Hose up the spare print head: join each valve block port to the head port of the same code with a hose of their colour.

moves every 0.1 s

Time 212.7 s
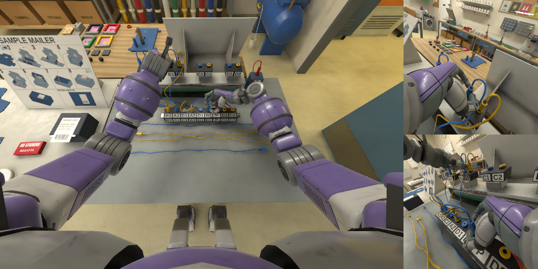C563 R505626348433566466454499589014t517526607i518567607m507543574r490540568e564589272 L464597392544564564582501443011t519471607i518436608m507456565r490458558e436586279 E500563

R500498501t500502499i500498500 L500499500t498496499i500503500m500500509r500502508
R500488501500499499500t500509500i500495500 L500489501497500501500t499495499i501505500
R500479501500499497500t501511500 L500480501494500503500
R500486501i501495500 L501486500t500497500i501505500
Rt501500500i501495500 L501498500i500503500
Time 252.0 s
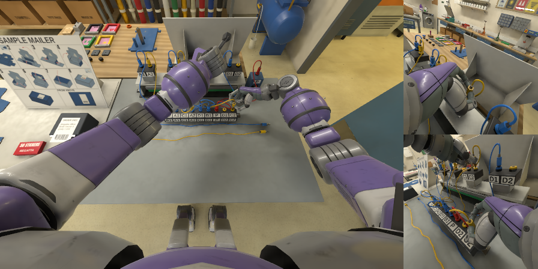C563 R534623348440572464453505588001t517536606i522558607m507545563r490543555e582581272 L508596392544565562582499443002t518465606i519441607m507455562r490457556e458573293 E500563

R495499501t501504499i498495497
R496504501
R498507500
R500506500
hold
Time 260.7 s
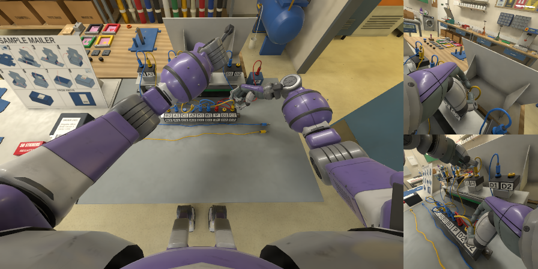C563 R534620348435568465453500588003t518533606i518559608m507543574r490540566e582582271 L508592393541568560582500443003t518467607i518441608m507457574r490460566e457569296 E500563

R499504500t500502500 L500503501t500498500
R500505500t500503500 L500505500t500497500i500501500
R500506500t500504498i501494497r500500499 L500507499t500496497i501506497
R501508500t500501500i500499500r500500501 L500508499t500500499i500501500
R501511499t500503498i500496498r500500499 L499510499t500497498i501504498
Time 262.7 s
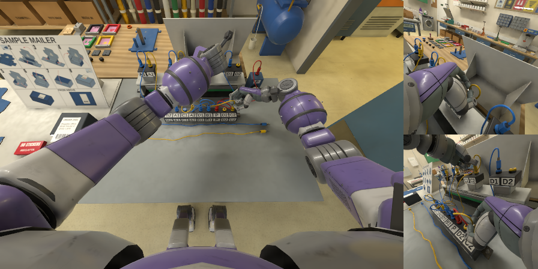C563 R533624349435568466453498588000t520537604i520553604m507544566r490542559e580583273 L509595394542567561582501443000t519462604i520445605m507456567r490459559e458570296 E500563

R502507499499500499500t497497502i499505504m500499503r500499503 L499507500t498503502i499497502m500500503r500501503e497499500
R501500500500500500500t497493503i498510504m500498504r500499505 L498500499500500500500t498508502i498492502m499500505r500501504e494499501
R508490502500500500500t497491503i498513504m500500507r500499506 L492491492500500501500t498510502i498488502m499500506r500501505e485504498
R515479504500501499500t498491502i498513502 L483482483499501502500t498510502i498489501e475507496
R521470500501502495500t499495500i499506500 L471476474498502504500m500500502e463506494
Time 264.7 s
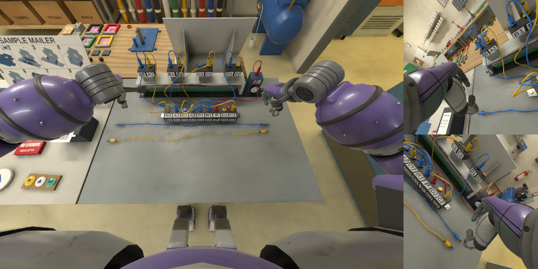C563 R564605331520598493480511597014t517527606i517567608m507544574r490540566e608567255 L425598338476597507539516409014t517474606i517433608m506456574r490460566e386556264 E500563

R509517498506505476500 L463528474486510521500
R509520497505505476500 L463530472486510522500
R508525494505505476500 L464534469487510521500
R508530491506505477500 L465538468487510520500
R507533488505504481500 L472540470490508516500
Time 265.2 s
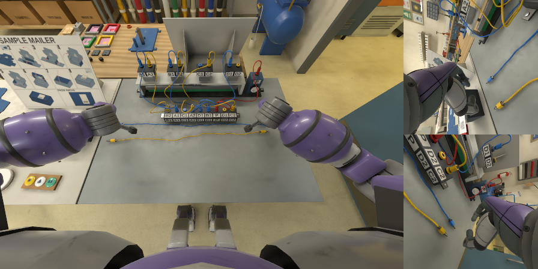C563 R571618328562578499494505600014t517527606i517567608m507544574r490540566e601576256 L402617320438578492515501401014t517474606i517433608m506456574r490460566e381553254 E500563

R505535486503503486500 L480541472492506512500
R503533486502501491500 L488536476495504508500
R502527487 L494529482
R500515492500500499500 L498516491
R500506497 L500506497500500500500
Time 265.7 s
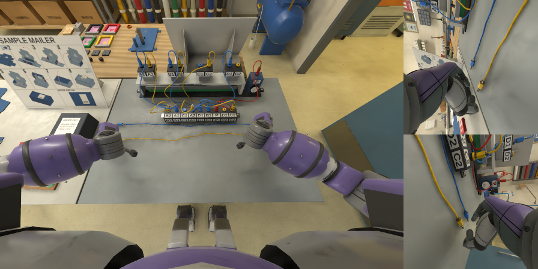C563 R572631323570571500497504600014t517527606i517567607m507544574r490540566e597581252 L397631310430571491510497401014t517474606i517433608m506456574r490460566e381557250 E500563

hold
R500501500500500500500
R500500500
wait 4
R501499500
hold
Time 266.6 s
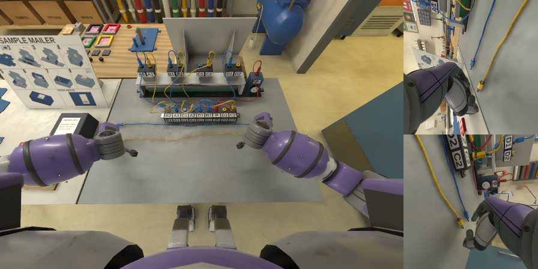C563 R572631323571571500497504600014t517527606i517567607m507544574r490540566e597581252 L397631310430571491510497401014t517474606i517433608m506456574r490460566e381557250 E500563

hold
hold
R501510503500498500500 L500510505499501500500e503503506
R501519505500497499500 L500519509499503500500
R501520504500497499500 L500520508
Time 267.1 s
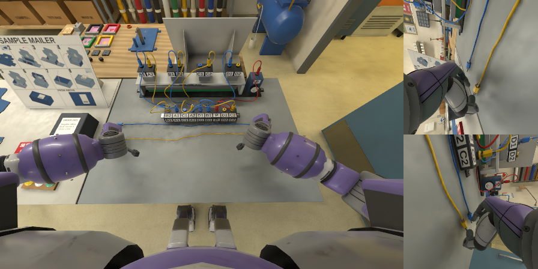C563 R573636324571570502494504600014t517527606i517567608m507544574r490540566e596582251 L397636313430571492508496400014t517474606i517433608m506456574r490460566e382559252 E500563

R500516502500498500500e499501501 L499516504
R500512501 L500511501500501500500
R501508500 L500508500
R501505500
R500503500i500500501 L501503500
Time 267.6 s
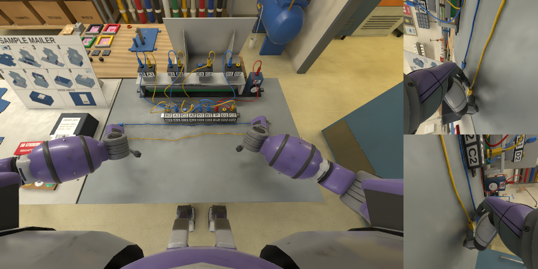C563 R573640325571570503493503600013t517527606i517567607m507544574r490540566e595583252 L396640314429570493507496400013t517474606i517434607m506456574r490460566e384562253 E500563

Li500499501
hold
Rt500503500i500499501 Lt500497500i500501501
Rt500505500i500496501 Lt500495500i500504501
hold
Ri500496501 Li500504501
Rt500502500i500496500 Lt500498500i500505500
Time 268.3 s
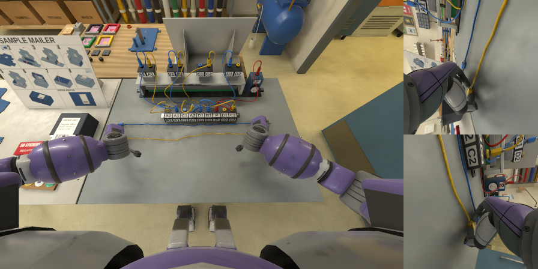C563 R573639325571571503493503600008t517531606i518564607m507544574r490540566e595583252 L397639314429571493507497400008t517469606i518436607m506456574r490460566e384562252 E500563

Ri500495500 Lt500498500
Rt500502500 Lt500498500i500505500
Rt500502500i500496501 Lt500498500i500505500
Rt500503500i500496501 Lt500497500
Rt501498500i500500501 Lt501500500i500500501
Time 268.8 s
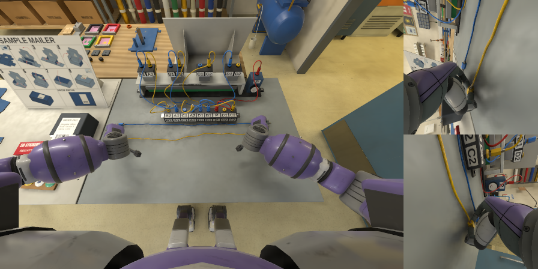C563 R573639325571571503493503600004t517534607i518561607m507544574r490540566e595583252 L397639314430571493507497400003t517466607i518439608m506456574r490460566e384562253 E500563

Rt501503498i501496498m500500499r500500499 Lt501498498i501504498m500500499r500500499
Rt502508495i502492495m500500497r500500497 Lt501493496i501508496m500500497r500500497
Rt501511494i502489494 Lt501489494i502512494
Rm500500497r500500497 Lt501490495i502511495m500500497r500500497
Rt501510495m500500497r500500497 Lt501489494i502511495m500500497r500500497
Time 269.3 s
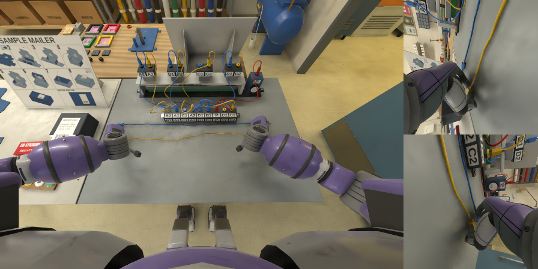C563 R573640325571571503493503600002t517535605i518560606m507544571r490540563e595583252 L397640314430571493507496400002t517465606i518441606m506456571r490460563e384562252 E500563

Ri502490496m500500497 Lm500500497
Rm500500497r500500497 Lm500500497r500500497
R500500499m500500497r500501497 L500501499m500500497r500499497
R500489499500500500500 L502489499
R501474500501501501500t502511495i502489495m500500497r500501498 L504473500500500499500m500500497r500499498
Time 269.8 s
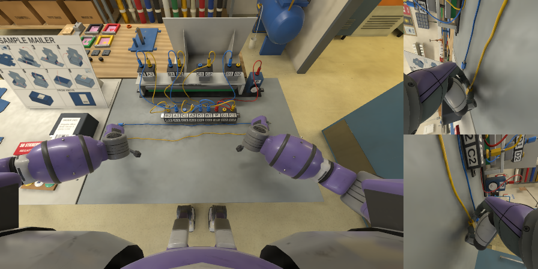C563 R573639324571571503493503600002t517535606i519560607m507544566r490541559e596582251 L397639314430571492507496400002t517465606i518441607m506456567r490459559e383561252 E500563

R504458502502502503500t501507497i501492497m500500497r500501498 L507458502500501497500t501493496i501507497m500500497r500499498
R507448501502503505500t501504498i500495498 L511448503499501495500t501496498i501504499
R512443500503504507500m500501498r500501499e522476502 L515443503498501493500t501495497i501506498m500499498r500499498
R515440500504505508500t500506497i500494497e524471501 L518440504498502491500t501493496i501507497r500499499
R516439502504505509500t500508496i501493497 L519439506498503489500t501492496i501508496r500499499
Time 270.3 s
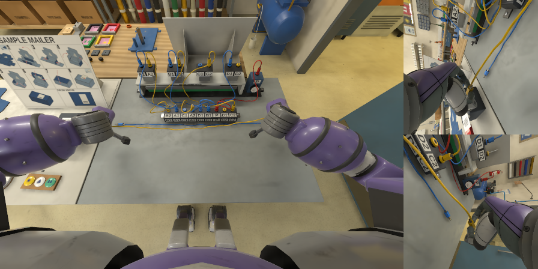C563 R577610325563578503499497600002t518534606i518559607m507545562r490542556e606571252 L404610315438578493503494400002t518466606i518441607m506455563r490458556e377547250 E500563

R514440504505506511500t501509495i502492496 L518440510497503488500t501490495i502508496
R510443508506508513500t501510494i502491495 L518442517496503486500t501489494i502510495
R504444515507509515500t501512494i502490495 L517445526497503484500t501488494e500485512
R497451524508509517500t501510495i501491495r499501499 L516452537497504482500t501487494i502511494e504491520
R490459532509510519500t500506497i500495497 L515459545496505479500t501489495i502510495
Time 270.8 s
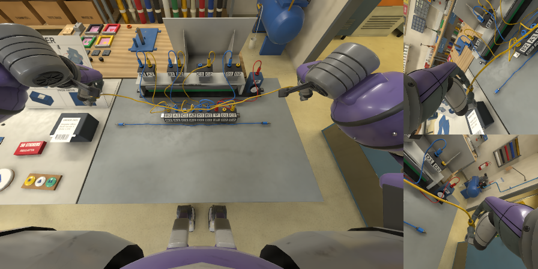C563 R581582330544589506513487598002t518535606i519559607m507545562r490543556e610563257 L413583324457590492495489401002t518465606i519441607m506455563r490457555e377538256 E500563

R486472542510512520500t500504498i500496498 L515471550495506477500t500493497i500506497
R483482552511512522500t500505497i501495498e472511535 L516482553496506476500t500495498i499505498
R483496556511511521500t500506497i501494497e470511531 L519496549496505477500t501494497i500506497
R483503557511511520500t501508496i502493496e468512527 L525505544496505478500t501493496i501507496
R485507549510511519500t501509496i502492496e471511521 L538511534497505480500t501491495i501508495
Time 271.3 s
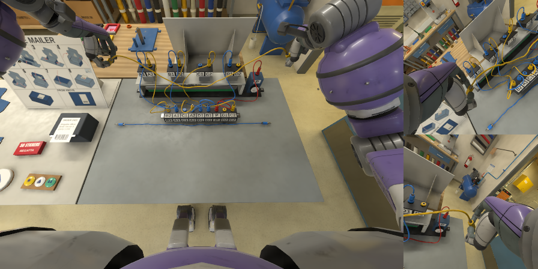C563 R570572359506598519542480588002t517535606i518559607m507545562r489543555e595568275 L427572352501599485478486404002t518465606i518441608m506455563r490457555e386543273 E500563

R486506540510510518500t501510495i502491495 L550514524497504481500t501490495i502509495
R489506530509509515500t501511494i501489494 L559515513497504483500t501489494i502511495
R491506521508508513500 L560513506498503486500t501488493i502512494
R492505515507507512500t501510495i501490495 L560512502498503487500t501491496i501508496
R492504512506506511500t500507497i501494497 L561513500498503488500t501492496i501507496
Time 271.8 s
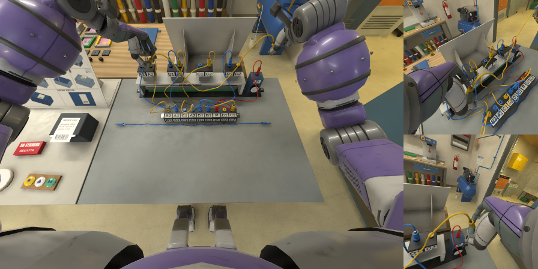C563 R563574375483593534561483577002t518535606i518559607m507545562r489544555e584573280 L458579359529593478467489406002t517465606i518441608m506455563r490457555e400552285 E500563

R493503510506505510500t500505498i501495498 L562513498498502489500t501495497i501505497e524516512
R494504508505505510500 L562513497498502489500e525515511
R493505508505506510500 L560515496499503489500t501494497i501506497
R492506509505506510500 L560518496498503489500i501505497
R491507511505505509500 L559523497498502489500t500493497i501506497
